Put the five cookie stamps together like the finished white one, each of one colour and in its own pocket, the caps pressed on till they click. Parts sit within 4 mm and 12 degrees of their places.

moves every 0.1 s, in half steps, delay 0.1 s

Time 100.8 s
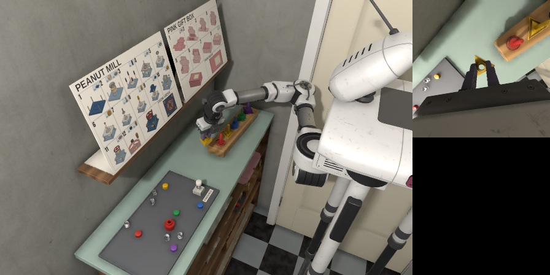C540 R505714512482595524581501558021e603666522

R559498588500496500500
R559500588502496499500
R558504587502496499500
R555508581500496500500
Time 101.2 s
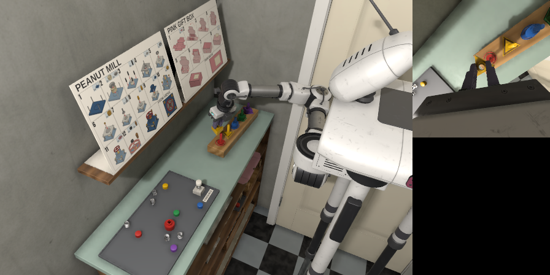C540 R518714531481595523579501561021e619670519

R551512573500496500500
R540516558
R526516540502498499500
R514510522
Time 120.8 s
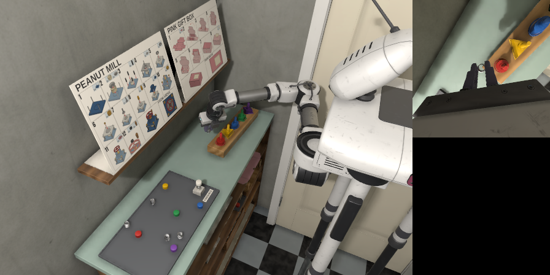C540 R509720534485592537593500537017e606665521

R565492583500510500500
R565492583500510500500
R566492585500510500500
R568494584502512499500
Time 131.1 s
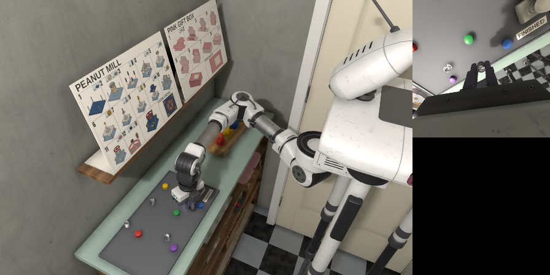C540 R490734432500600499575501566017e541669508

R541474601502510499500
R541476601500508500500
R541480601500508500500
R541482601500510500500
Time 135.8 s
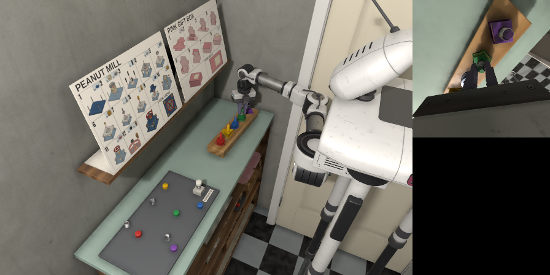C540 R550732581500600500596501527017e617679521

hold
hold
R500486500
R500460500
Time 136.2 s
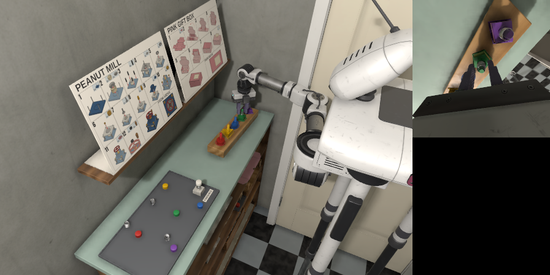C540 R550732581500600500596501527029e617679521

R491448480500498500503
R474458444
R460474417500496500500
R453484405500496500500
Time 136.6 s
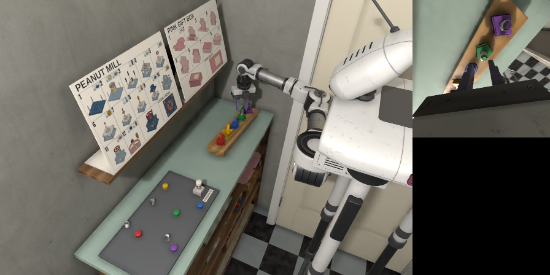C540 R548724576500600500596501528032e619674520

R453490400500496500500e512502496
R455496399498496501500e500502500
R453500400498496501500e498502501
R453500400500494500500
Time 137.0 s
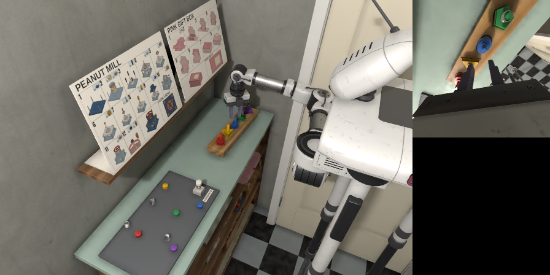C540 R538721555500600500595500531032e621673519

R453502400
R453504400497496499500
R453504400497496499500
R453504400498494501500
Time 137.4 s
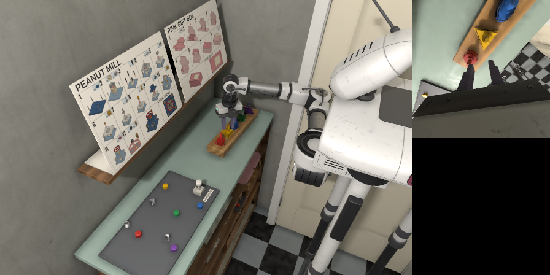C540 R528722533500600500594500534032e617672520

R453504400
R454506402500496500500
R454506402500496500500
R454508402498496501500
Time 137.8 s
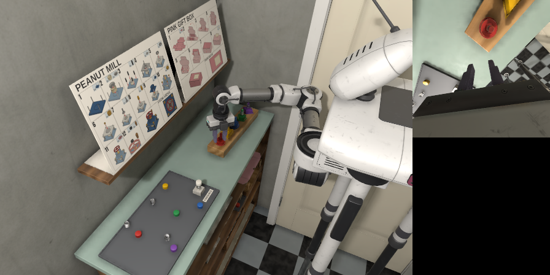C540 R518723512500600500593500537032e608671522

R454508402498496501500
R453508400500494500500
R453510400500494500500
R454510402
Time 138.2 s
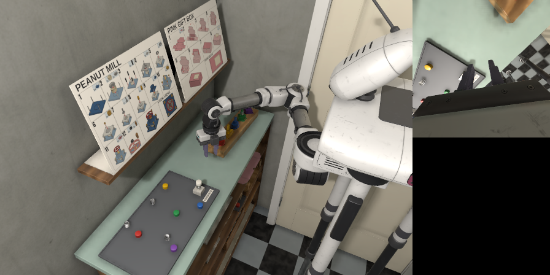C540 R508724490500600500592500540032e592670523

R454512402498496501500
R453512400498494501500
R453512400
R454512402500496500500
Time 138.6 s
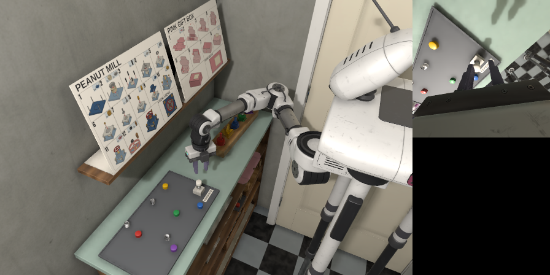C540 R498727469500600500590500543032e572669521

R454514402500494500500
R454514402
R454516402499496503500
R454516402499496503500
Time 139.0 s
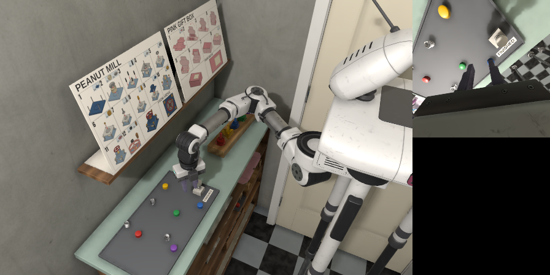C540 R488730447501600500589499546032e550668513

R457520403500496500500
R457522403500496500500
R456522406498494501500
R460524413
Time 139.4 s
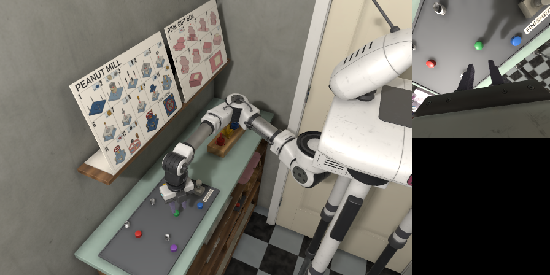C540 R479734426501600500587499549032e531670500

R467524427500496500500
R475522445
R484516466
R492508486
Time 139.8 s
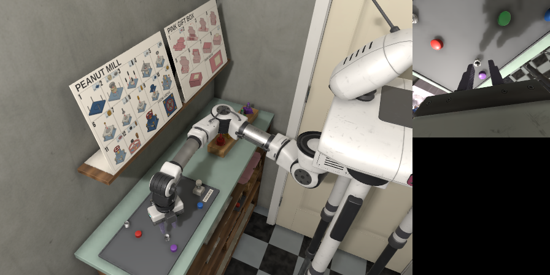C540 R471739410501600500586499551032e519673487

hold
hold
hold
hold
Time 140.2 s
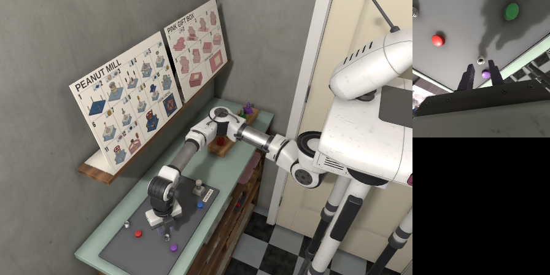C540 R470740408501600500586500551032e517674485

R500514500
R500528500
R500534500
R500532500499500503500
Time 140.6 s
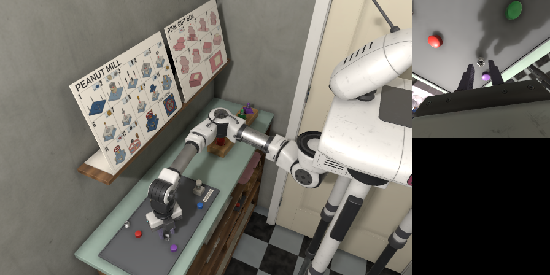C540 R470744408501600500586499551032e517675485

R500526500
R501516502
hold
R500502500
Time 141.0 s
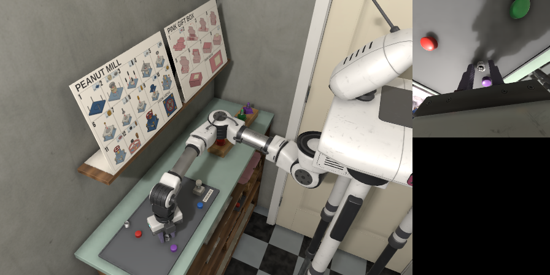C540 R470749408500600499586501551032e517678485

R500500500500500500468
hold
hold
hold
hold
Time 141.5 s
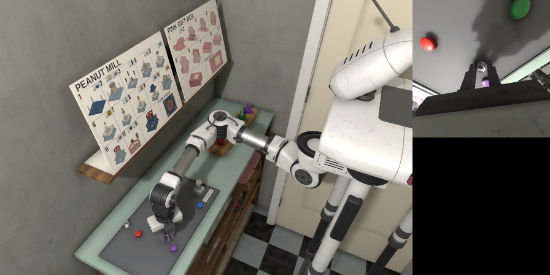C540 R470749408500600499586501551018e517678485

hold
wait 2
R505480513
R514458531
R526448556
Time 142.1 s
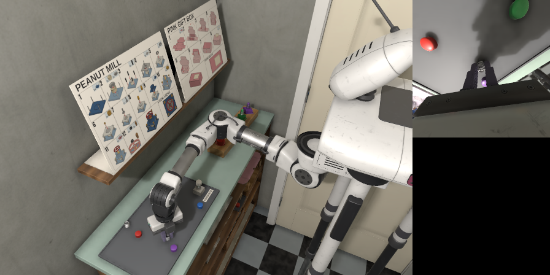C540 R471747409500600499586501551017e518677486

R536452578e558482564
R540456590e570482571
R543462593
R544466594
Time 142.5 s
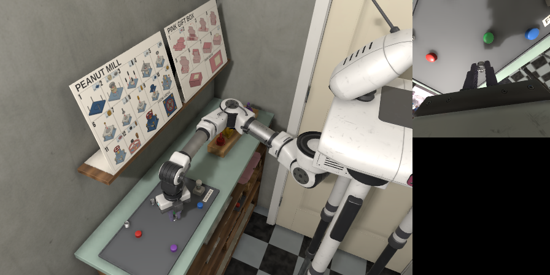C540 R478737425499600499586501551017e530672499

R543470597
R544474599
R544476599
R544478599
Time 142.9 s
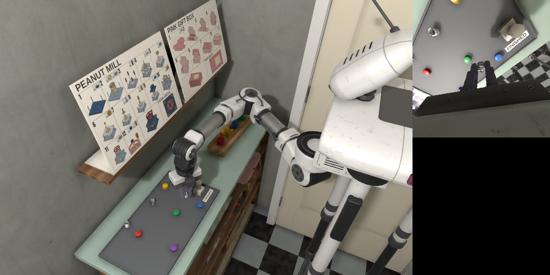C540 R487730446499600499586501551017e549668513

R544480599
R544482599
R544482599
R545484601
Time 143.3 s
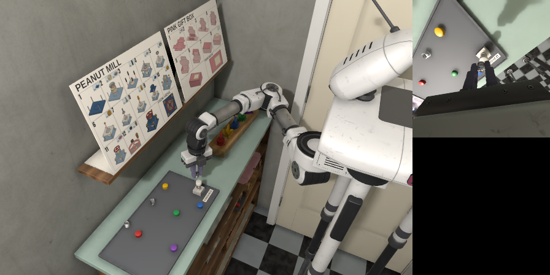C540 R497725467499600499586501551017e571668521

R545484601
R545486601
R544488599
R545488601e577514499
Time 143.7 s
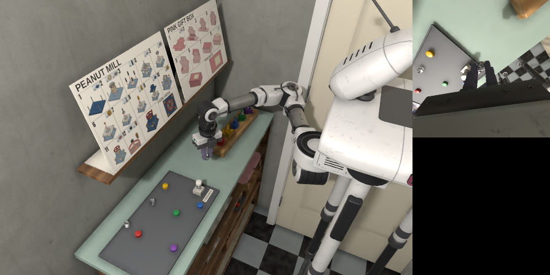C540 R507722489499600499586501552017e591668523

R545490601
R545492601
R544492599
R547494600
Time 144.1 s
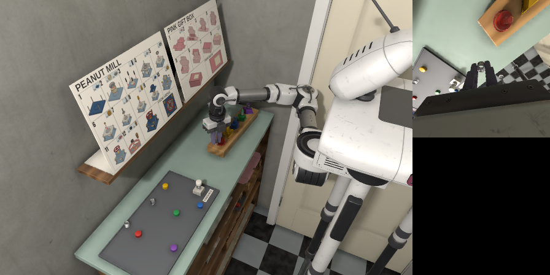C540 R516720511499600499586501551017e606671522

R547496600
R545498601
R545498601
R545502601
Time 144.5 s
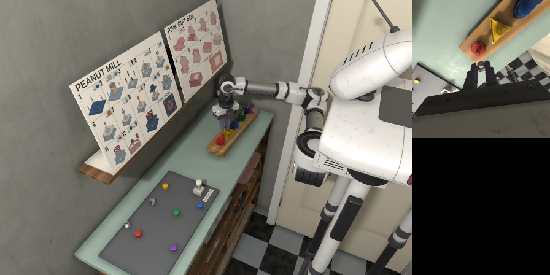C540 R526719532499600499586502551017e616672520

R544506599
R543510593
R539514584
R530518568
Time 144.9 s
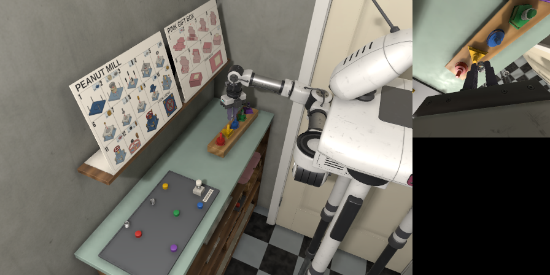C540 R536720554499600499586502552017e619674520

R521518548
R511512524
R504504507
R500500500500500500500
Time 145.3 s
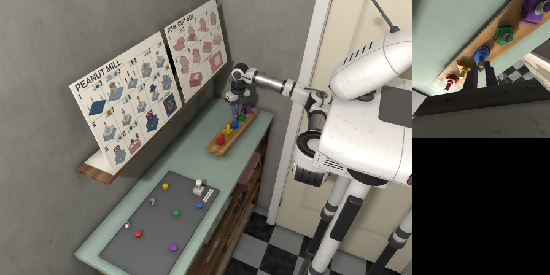C540 R541723564499600499586501551017e619675520

hold
hold
R500506500
R498514501
R498522501
